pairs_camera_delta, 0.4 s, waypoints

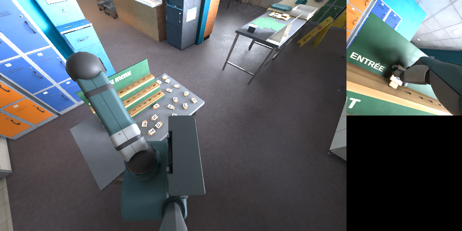R -473 -144 862, -44 5 90, -31 -95 -10, 0, tips 58 59 107, 21 42 63, 7 48 118. Base. Head -91 58. Camera 828, 0 -54 -84

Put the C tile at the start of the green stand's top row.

position x=+0 y=+6 z=+1 rotation rx=+6.3 ry=-1.3 rz=+0.1 thumb thumb_x=-5 thumb_y=+3 thumb_z=+0 index index_x=+0 index_y=+0 index_z=+0 middle middle_x=+0 middle_y=+0 middle_z=+0 | head pan=+0.1 tilt=+0.0
